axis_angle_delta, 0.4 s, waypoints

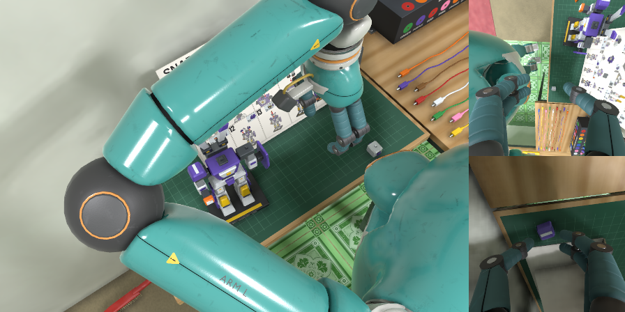R 553 -347 50, -3 15 -99, -96 26 7, 40, tips 0 -29 145, 12 28 147, -12 28 146. L 267 42 399, -3 1 -100, 98 -21 -3, 52, tips 0 35 145, 12 -34 147, -12 -34 146. Base. Camera 92 311 898, 41 -25 -88, -69 -72 -12

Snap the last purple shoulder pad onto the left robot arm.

right position: 0.0 0.6 -2.9; rotation: -0.16 -0.34 -0.93 0.4; gripper: 4.0; thumb: 0.0 0.0 0.0; index: 0.0 0.0 0.0; middle: 0.0 0.0 0.0
left position: 0.0 0.0 0.0; gripper: 5.3; thumb: 0.0 0.0 0.0; index: 0.0 0.0 0.0; middle: 0.0 0.0 0.0
base: 0.0 0.0 0.0
